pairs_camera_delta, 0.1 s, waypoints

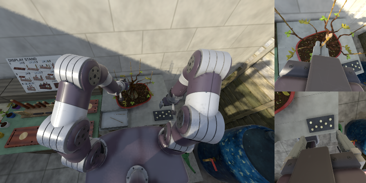R 225 105 752, 3 44 90, 99 -14 3, 94. L -82 -64 757, 19 -22 96, 97 18 -16, 6. Base. Camera 893, 0 -55 -83

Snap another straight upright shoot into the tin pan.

R: position x=+0 y=+0 z=+0 rotation rx=-0.7 ry=+0.0 rz=+0.0 | L: position x=-6 y=-1 z=+2 rotation rx=-2.5 ry=+2.4 rz=-13.2 grip=-5 | base forward=+0 left=+0 turn_left=+0.0
